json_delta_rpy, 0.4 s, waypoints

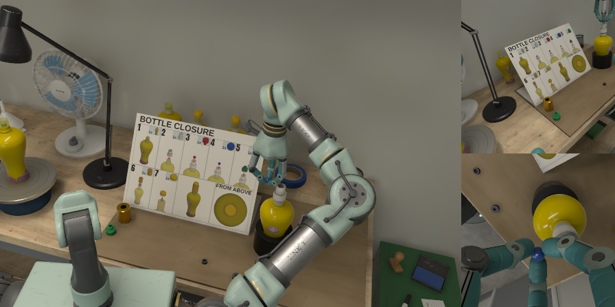R 451 -323 282, 0 0 -100, 24 -97 0, 10, tips 0 -13 146, 11 6 146, -11 6 147. L 294 351 355, 65 -75 -8, -70 -64 32, 142, tips 0 82 147, 71 -41 147, -71 -41 147. Base. Camera -450 -228 1016, 81 0 -59, 5 -100 6

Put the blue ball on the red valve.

{"right": {"position": {"x": 14.0, "y": -38.7, "z": 1.0}, "rotation": {"roll": -0.1, "pitch": -0.2, "yaw": -10.2}, "grip": 0.00, "thumb": {"thumb_x": 0.0, "thumb_y": 5.7, "thumb_z": -2.8}, "index": {"index_x": -8.2, "index_y": -4.3, "index_z": -4.8}, "middle": {"middle_x": 8.9, "middle_y": -5.1, "middle_z": -5.2}}, "left": {"position": {"x": 0.2, "y": -0.3, "z": 0.1}}, "base": {"forward": -0.1, "left": 0.0, "turn_left": 0.0}}
